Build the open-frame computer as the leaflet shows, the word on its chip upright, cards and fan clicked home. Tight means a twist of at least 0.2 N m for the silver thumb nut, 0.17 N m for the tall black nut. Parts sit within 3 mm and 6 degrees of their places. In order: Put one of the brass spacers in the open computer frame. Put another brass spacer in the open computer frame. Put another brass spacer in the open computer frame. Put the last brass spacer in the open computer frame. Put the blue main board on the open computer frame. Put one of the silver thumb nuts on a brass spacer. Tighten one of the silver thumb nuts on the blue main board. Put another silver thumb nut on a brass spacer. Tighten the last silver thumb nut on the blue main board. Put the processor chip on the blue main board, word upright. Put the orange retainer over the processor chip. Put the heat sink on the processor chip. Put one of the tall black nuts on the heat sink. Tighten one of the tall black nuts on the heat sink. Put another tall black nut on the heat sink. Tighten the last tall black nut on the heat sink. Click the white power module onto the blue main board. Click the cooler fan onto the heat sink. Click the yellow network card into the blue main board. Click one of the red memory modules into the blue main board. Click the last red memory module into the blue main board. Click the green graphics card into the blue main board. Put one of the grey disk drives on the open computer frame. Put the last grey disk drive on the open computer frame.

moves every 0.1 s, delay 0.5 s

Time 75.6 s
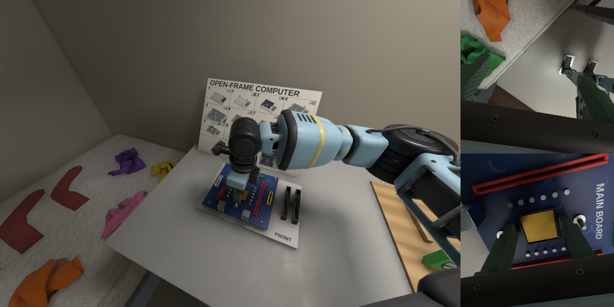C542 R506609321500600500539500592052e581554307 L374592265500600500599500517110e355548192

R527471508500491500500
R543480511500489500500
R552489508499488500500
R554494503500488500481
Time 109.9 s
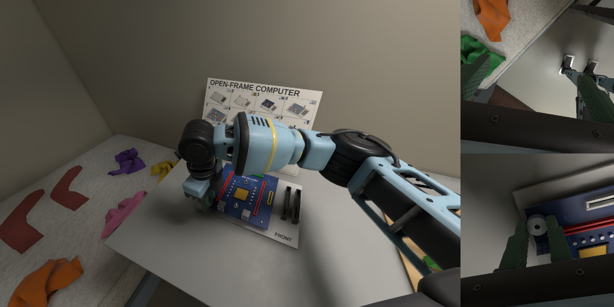C542 R482606314501600500559500580024e558558308 L374592265500600500599500517110e355548192

R500500500500512500500
hold
hold
R500500500500523500500e500498500
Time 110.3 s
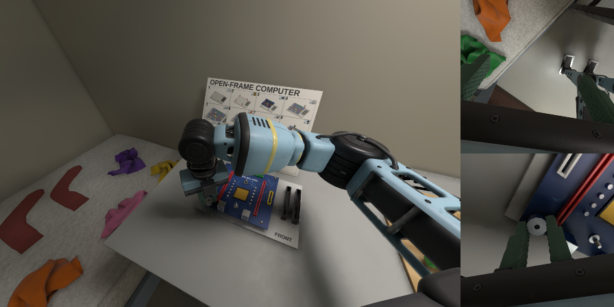C542 R482606314500600500598500519023e558560308 L374592265500600500599500517110e355548192

R500500500500544500500
R500500500500552499500
R500500500500550499500
R500500500501531500500
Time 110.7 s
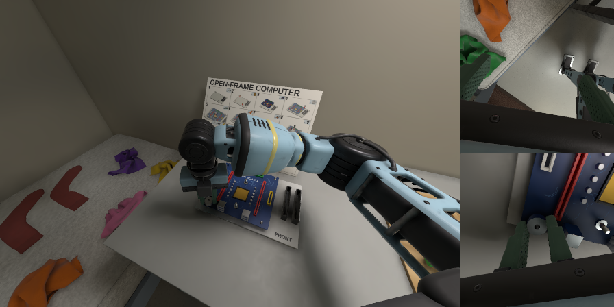C542 R482606314500600500600500509023e558560308 L374592265500600500599500517110e355548192

hold
R500500500500503500500
hold
R501500500500501500510
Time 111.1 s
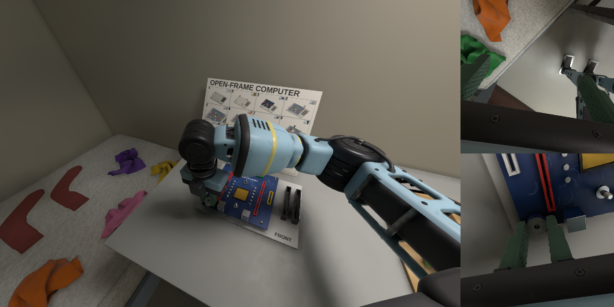C542 R482606314500600500582499443023e557562308 L374592265500600500599500517110e355548192

R501500500500501500507
R500500500
hold
hold
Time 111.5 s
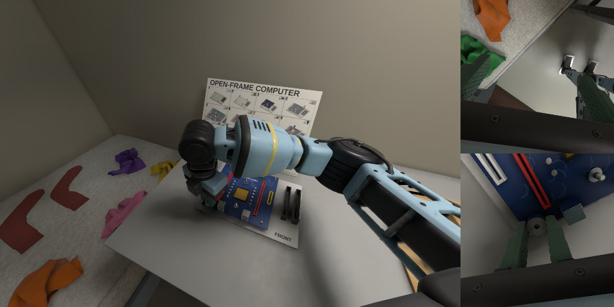C542 R482606314500600500577500436023e557562308 L374592265500600500599500517110e355548192

hold
R500492500
R501482500500499500500e500488502
R509475502500494500500e508479503
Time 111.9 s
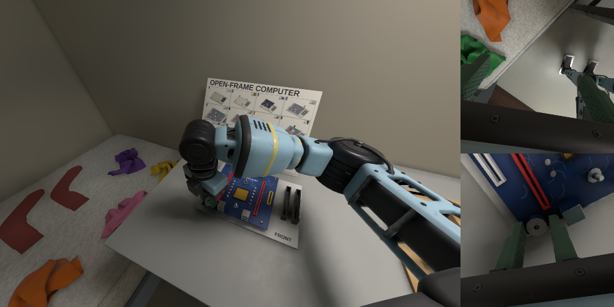C542 R482606314500600500576500435030e558562308 L374592265500600500599500517110e355548192

R520473504500489500500e519472503
R535478506500485500500e534479501
R547487508500482500503e544491498
R553495509499482500500e550498494
R554498508499482500500
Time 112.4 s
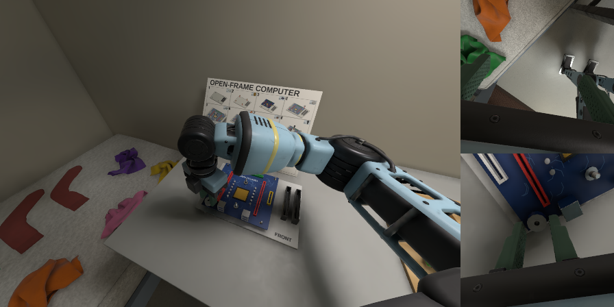C542 R483601314500600500577500437030e559557309 L374592265500600500599500517110e355548192

R554500506500482500500
R554500504500482499500
R554500503500482499500
R554500502500482500500
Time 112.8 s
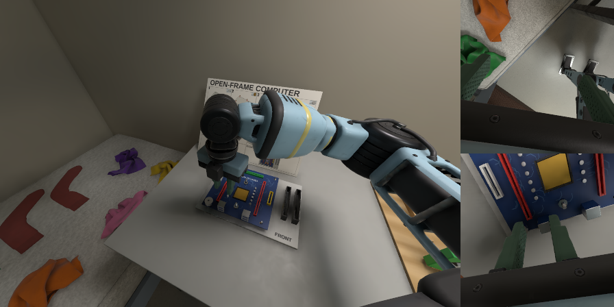C542 R500593317500600500590500457033e577552308 L374592265500600500599500517110e355548192

R555500501500482500500e545497473
R555500500500482500500e543496470
R554500498500482500500e542497466
R554500497499482499500
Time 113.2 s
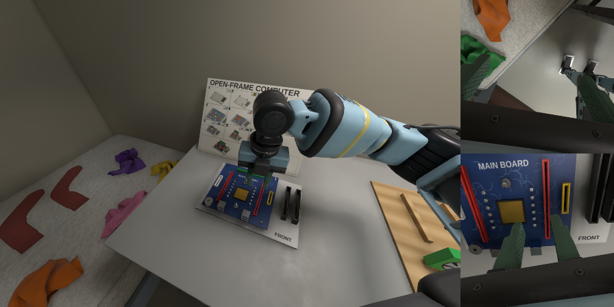C542 R523593319500600500599500483033e599553300 L374592265500600500599500517110e355548192

R554500496500482499500
R554501494500481500500
R555500492500481500500
R554500491500482500500
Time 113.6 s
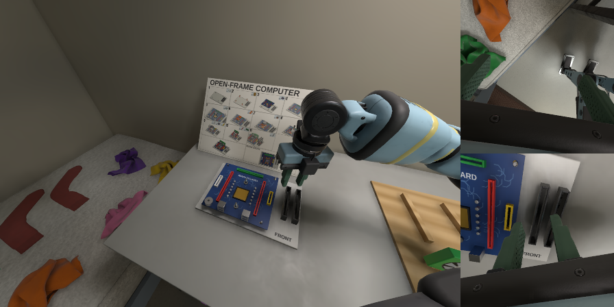C542 R547593319499600501599500510033e619552286 L374592265500600500599500517110e355548192

R553500489500482500500
R553500488500482499500
R553500486500482499500
R553500485500481500500
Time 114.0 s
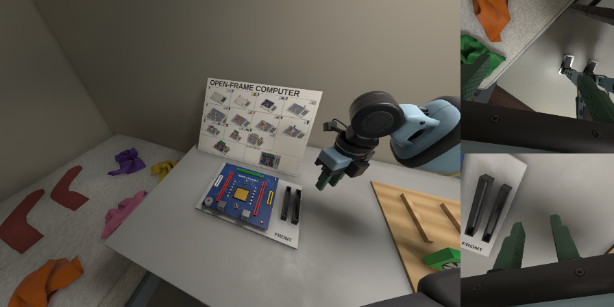C542 R571593316500600500593500537033e633551269 L374592265500600500599500517110e355548192

R552500484500481500500
R551500483500482500500e507495460
R551500481500482499500e504497462
R551500480500482499500e502496463
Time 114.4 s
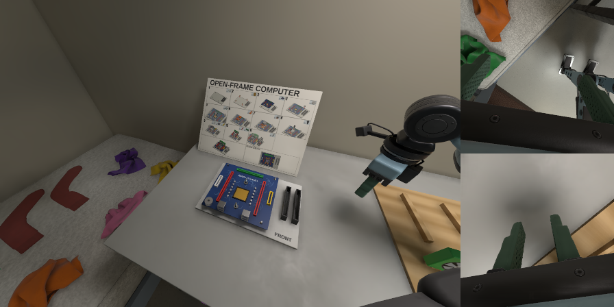C542 R594593311500600500580500561033e642548249 L374592265500600500599500517110e355548192

R551500478500481500500e500495465
R550499477500481500500e499497467
R548499476500482500500
R548500475500482499500
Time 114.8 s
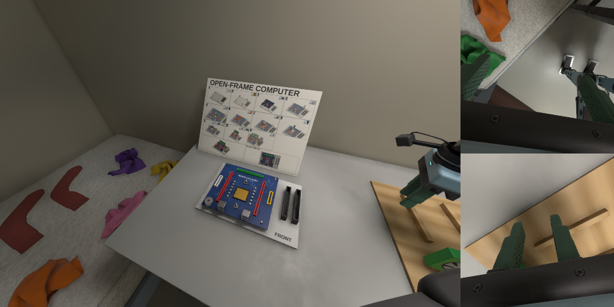C542 R617593303499600500560500580033e645545230 L374592265500600500599500517110e355548192

R547502474500481499500
R545502474500481500500
R540506476500482500500e497502485
R534510479500482499500
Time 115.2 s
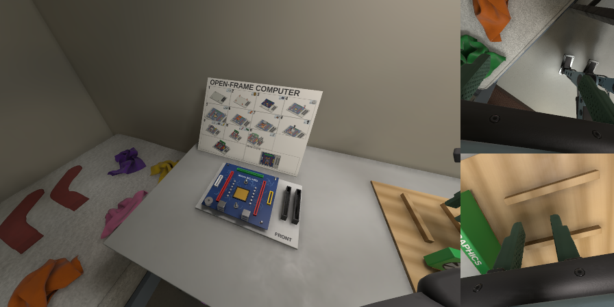C542 R639593293499600500536500593033e644544216 L374592265500600500599500517110e355548192

R524515485500483499500
R514518491500486499500
R506516497500492500500
R501512499500497500500
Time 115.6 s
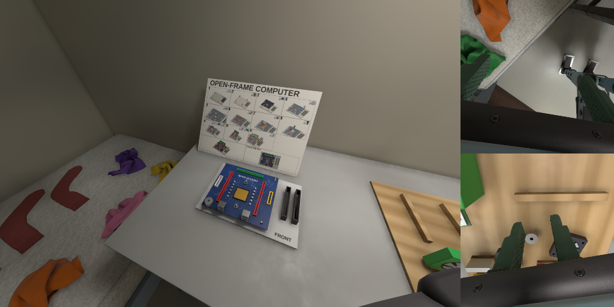C542 R659594282499600500509500600033e643543207 L374592265500600500599500517110e355548192

R499507500
R500503500
R500502500
hold
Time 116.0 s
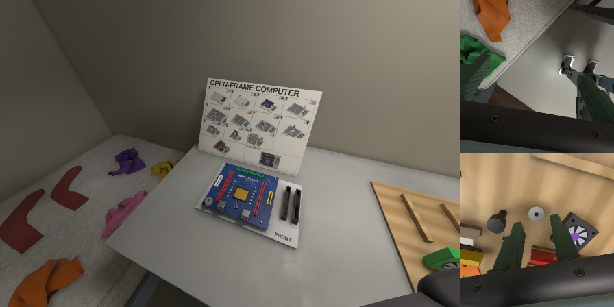C542 R668601276500600500486500599033e642543205 L374592265500600500599500517110e355548192

hold
hold
R500504500500504500500
R500509500500508500500
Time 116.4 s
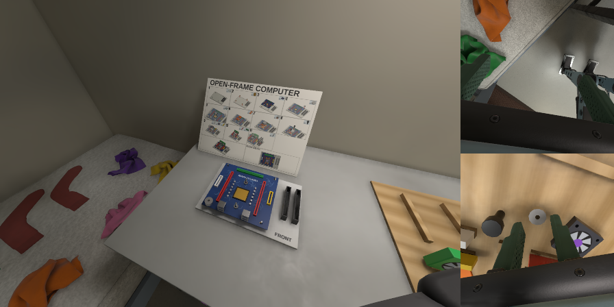C542 R668603276500600500485500599033e642543205 L374592265500600500599500517110e355548192

R500513500500507500500
R500514501500505500500
R500512500
R500509500e500504500
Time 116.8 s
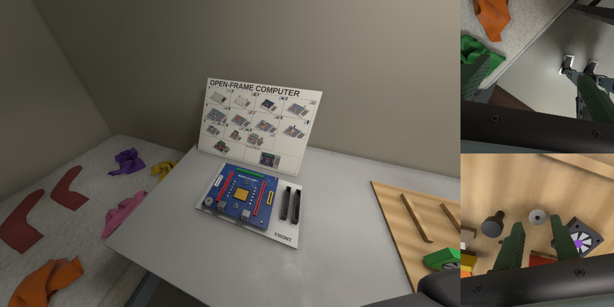C542 R668604276500600500487500599033e642543205 L374592265500600500599500517110e355548192

R500505500
hold
hold
R500500500500500500486
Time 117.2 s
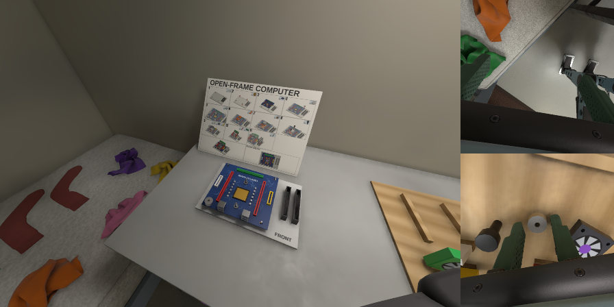C542 R668610276500600500495500600033e642544205 L374592265500600500599500517110e355548192

hold
hold
hold
hold
R500500500500500500494
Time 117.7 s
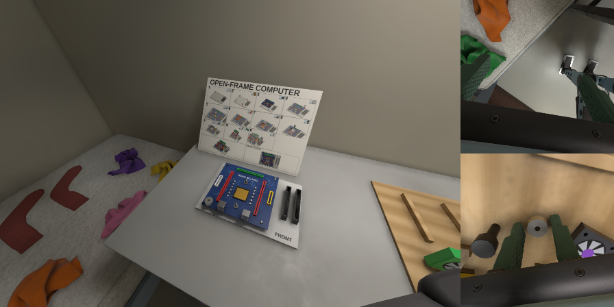C542 R668611276500600500495500600033e642544205 L374592265500600500599500517110e355548192

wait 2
R500492500
R500482500
R500471500500499500500
R497464501500498500500
R484465503500492500500e499497497
R469471506500486500500e500501499
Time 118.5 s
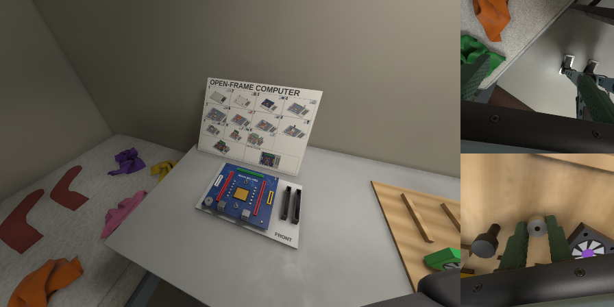C542 R668610276500600500495500600024e642544205 L374592265500600500599500517110e355548192

R457481509500483500500
R451491511500482501500
R449497512500482501500
R449499512500482501500e503504512
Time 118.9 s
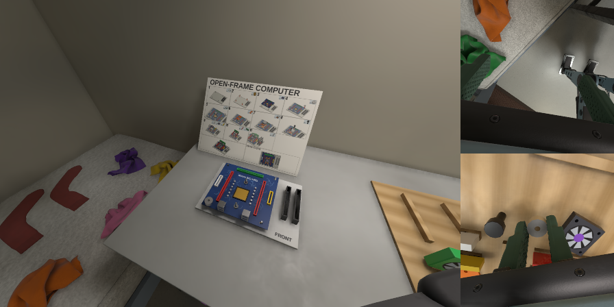C542 R667597276500600500492500600024e642542204 L374592265500600500599500517110e355548192

R449499512500483500500
R449499513500483500500
R449500514499482501500
R449500515500482501500
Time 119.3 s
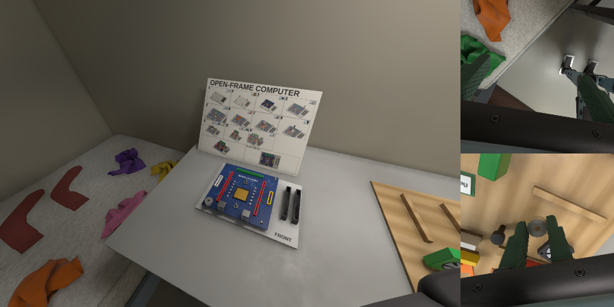C542 R648590281500600500467500594024e642542205 L374592265500600500599500517110e355548192

R450499515500483501500
R450499516500483501500
R450500517500482500500
R451499517500482500500
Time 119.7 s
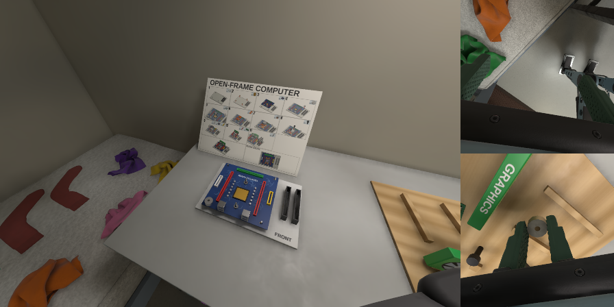C542 R625590286501600500443500582024e644543215 L374592265500600500599500517110e355548192

R451499518500483500500
R451499520500483501500
R452500521500482501500
R453500522500482500500e478505554
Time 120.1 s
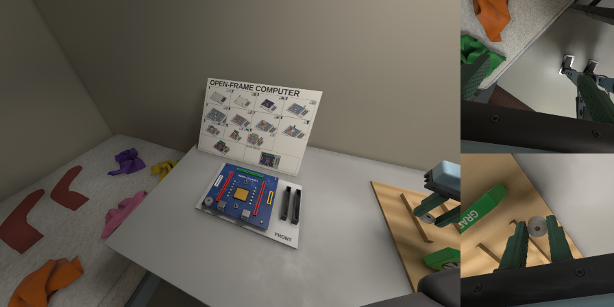C542 R604590293500600500423500564024e645545233 L374592265500600500599500517110e355548192

R453499523500483500500
R453498525501483500500
R455500527500482501500
R457500529500482501500
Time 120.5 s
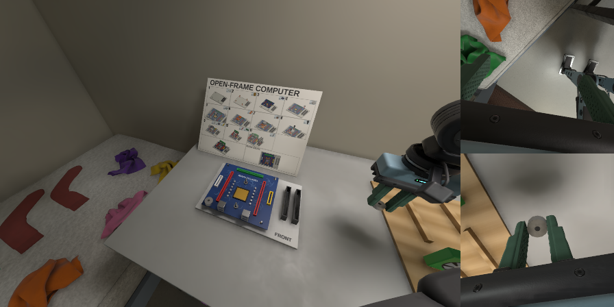C542 R582589302500600500409500541024e639549257 L374592265500600500599500517110e355548192

R459500530500483500500
R461501532501483500500
R467504532501483500500
R474508530501482501500e472500519
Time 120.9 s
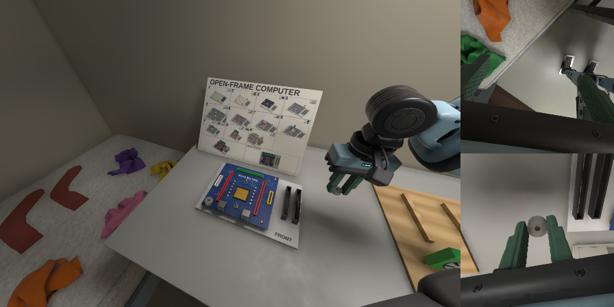C542 R562589312500600500401500515024e625550280 L374592265500600500599500517110e355548192

R482512523501482501500
R489515517501484500500
R496515509500490500500
R499511503500496501500
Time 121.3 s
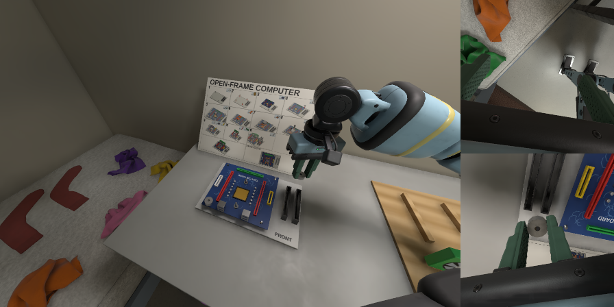C542 R545589326500600499401500489024e609552294 L374592265500600500599500517110e355548192

R501506500
R501503500
R500502500
hold
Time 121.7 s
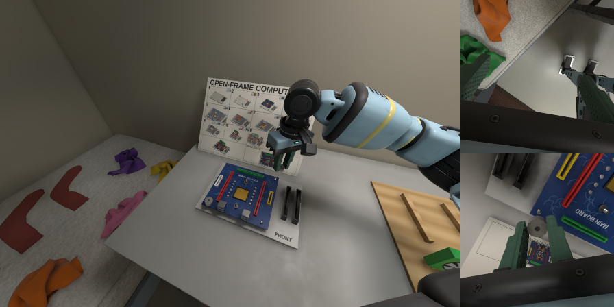C542 R537595336501600500406500465024e602554298 L374592265500600500599500517110e355548192

hold
hold
R500504500
R500508500
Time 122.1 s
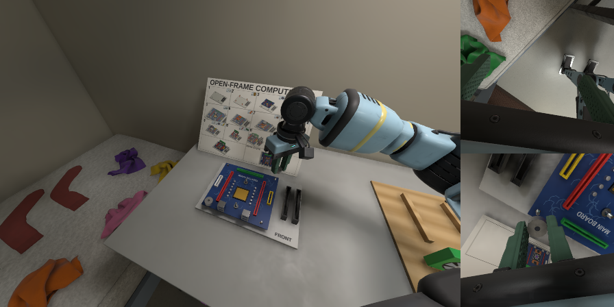C542 R537597336500600500407500463024e603555298 L374592265500600500599500517110e355548192

R499510499
R499510499
R500509500
R500508500
R500507500
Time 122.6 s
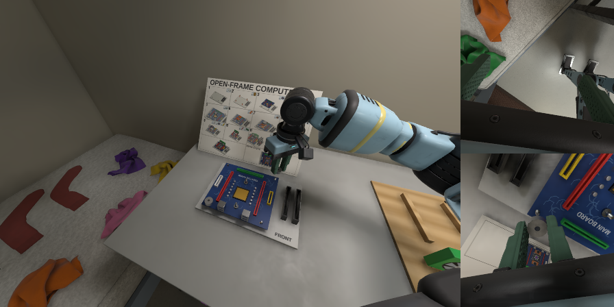C542 R537599336500600500407500463024e603555298 L374592265500600500599500517110e355548192

R500506500
R500505500
R500506500
R500507500
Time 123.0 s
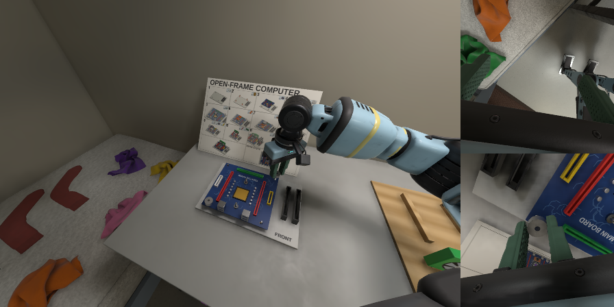C542 R537603336500600500407500463024e603557298 L374592265500600500599500517110e355548192

R500506500
hold
hold
R499501500500522500500
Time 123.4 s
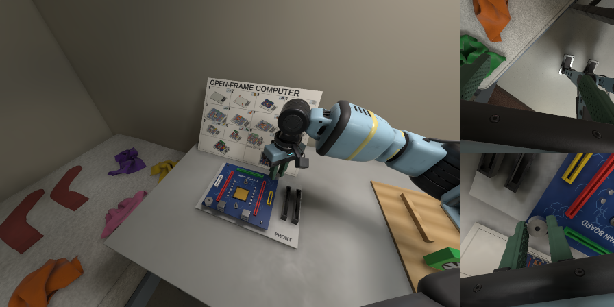C542 R537604336500600500407500463024e603558298 L374592265500600500599500517110e355548192

R499501500500544500500e500500500
R499501500500552500500
R499501501500552500500
R500501501499552500500
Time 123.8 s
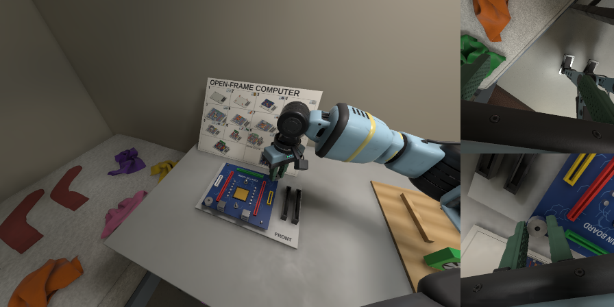C542 R537606336500600500407500463024e603559298 L374592265500600500599500517110e355548192

R500501501499553500500
R500501500500553499500e500500500
R500501500500552499500
R500501500499553500500
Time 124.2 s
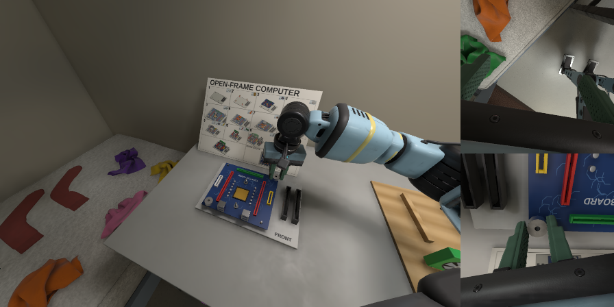C542 R537606336500600500405500532024e603559298 L374592265500600500599500517110e355548192

R500501500499552500500
R500501500499552499500e499502500
R500501500499553499500
R501501500499552500500
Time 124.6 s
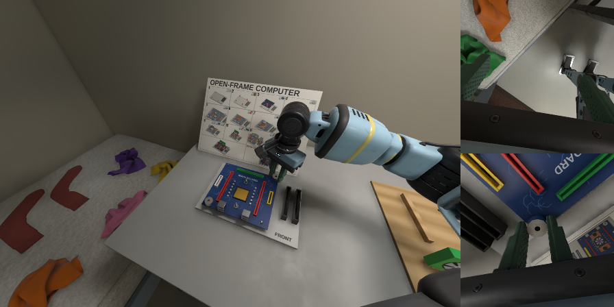C542 R537606336499600500456499590024e603560297 L374592265500600500599500517110e355548192

R501501499499552500500e500502500
R501501499499552500500
R500501499498552500500
R500501499498552500500
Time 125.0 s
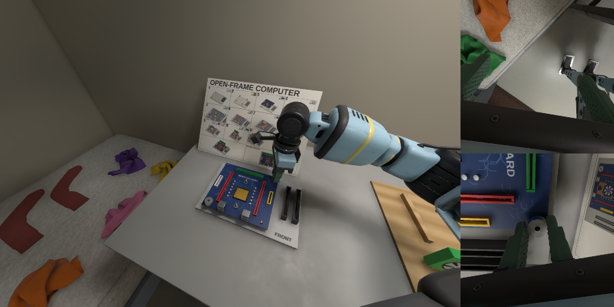C542 R537606336500600501534499594024e602562297 L374592265500600500599500517110e355548192

R500501499499552500500e500503499
R500501499499552500500
R500501499499552500500
R500501499499552500500e501503499
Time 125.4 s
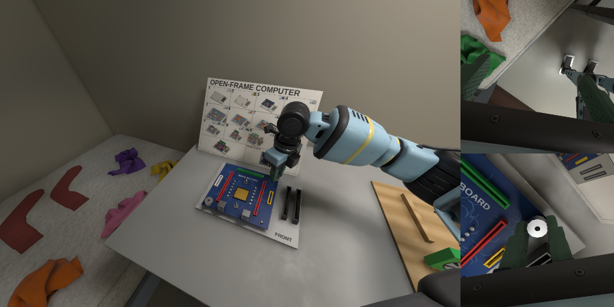C542 R537606336500600500590500543024e602563297 L374592265500600500599500517110e355548192

R500501499500552500500
R500501499500553500500
R499501499499553500500
R499501499499552500500e499503500
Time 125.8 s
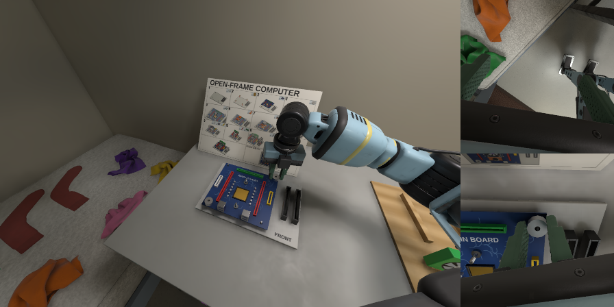C542 R537606336500600500594500466024e601565297 L374592265500600500599500517110e355548192

R499501499499548500500
R499501499499530500500
R499501499499510500500
hold
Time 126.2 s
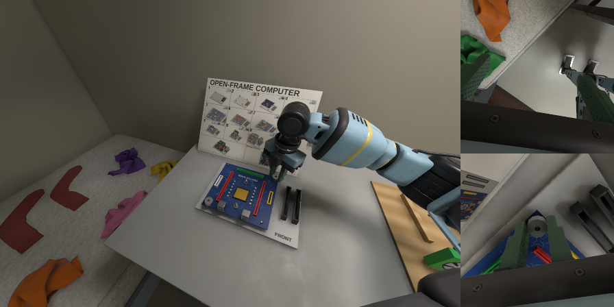C542 R537606336500600500542500409024e601566297 L374592265500600500599500517110e355548192

R499501499499500500500
hold
hold
R499501499499499500510
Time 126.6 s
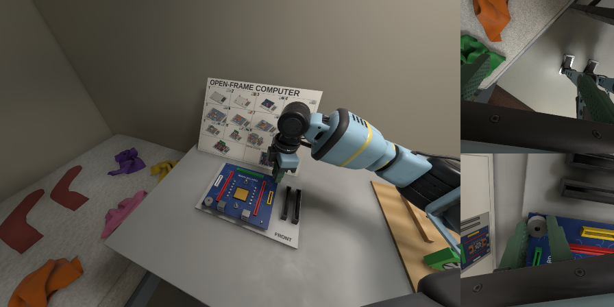C542 R537606336500600500497500400024e601567297 L374592265500600500599500517110e355548192

R499501499499499500506
R499501500
hold
R500500500500496500500
R500500500500478500500
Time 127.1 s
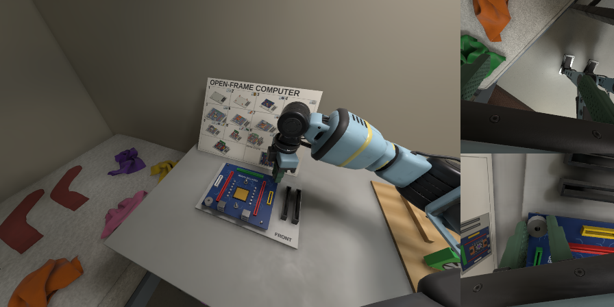C542 R537606336500600500496500400024e601567297 L374592265500600500599500517110e355548192

R500499500501459501500
R500499500501451501500e502494500
R500500500500448500500
R500500500500448500500
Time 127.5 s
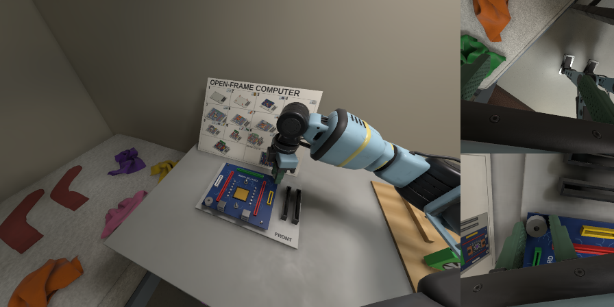C542 R537606336500600500498500400030e601567297 L374592265500600500599500517110e355548192

R500500500500448501500
R500500500500448501500e502495500
R500500500501448500500
R500500501501448500500
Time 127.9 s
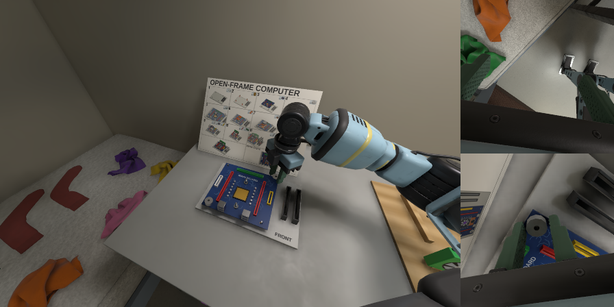C542 R537606336500600500554500416030e601566297 L374592265500600500599500517110e355548192

R500500500500449500500
R500500500500449500500
R500500500500448500500e501494501
R500500500500448501500
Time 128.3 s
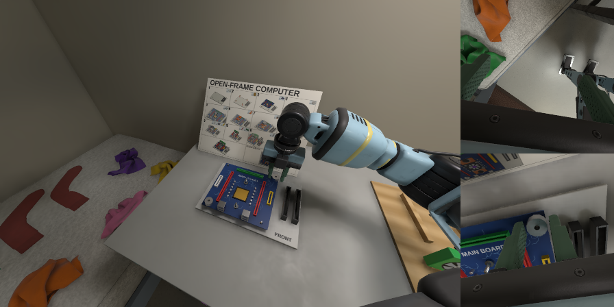C542 R537607336499600500598501479030e602564297 L374592265500600500599500517110e355548192

R500499500500448501500
R500500500501448500500
R500500500501448500500
R500500500500448500500e501495500
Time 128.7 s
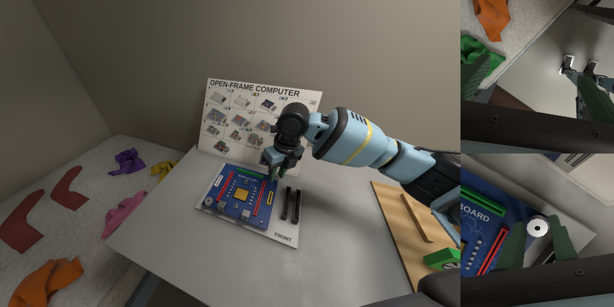C542 R537607336500600500584500554030e602563297 L374592265500600500599500517110e355548192

R500500500500449500500
R500500500500449501500
R500500500500448501500
R500499500501448500500e502495500
